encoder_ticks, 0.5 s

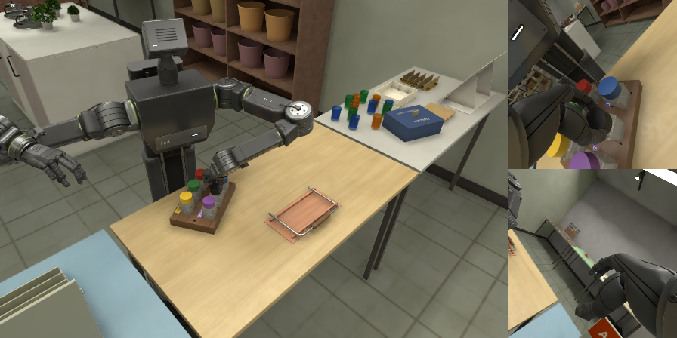R joints 138 104 -101 116 122 -64 -21, 400 -364 412, 38 32 -87, 67 55 50, 55, tips 12 6 104, 20 73 105, 5 73 105, -8 34 55, -18 33 50. L joints 92 31 -109 125 -61 71 88, 258 65 112, 0 -1 -100, 99 10 0, 37, tips 14 -15 104, 20 -64 105, 5 -65 105, -8 -36 47, -18 -35 43. Torso joints 715. Base. Camera 1184 -312 970, -68 40 -61, 49 87 2
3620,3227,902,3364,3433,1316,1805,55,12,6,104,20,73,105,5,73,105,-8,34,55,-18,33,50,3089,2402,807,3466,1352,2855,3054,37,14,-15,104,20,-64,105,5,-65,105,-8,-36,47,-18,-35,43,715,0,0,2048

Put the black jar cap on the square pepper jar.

3621,3227,902,3364,3433,1315,1806,54,12,6,104,20,73,105,5,74,105,-8,34,54,-18,33,50,3173,2315,720,3443,1413,2846,2914,41,13,-13,104,20,-67,105,5,-67,105,-8,-37,47,-18,-35,43,714,0,0,2048
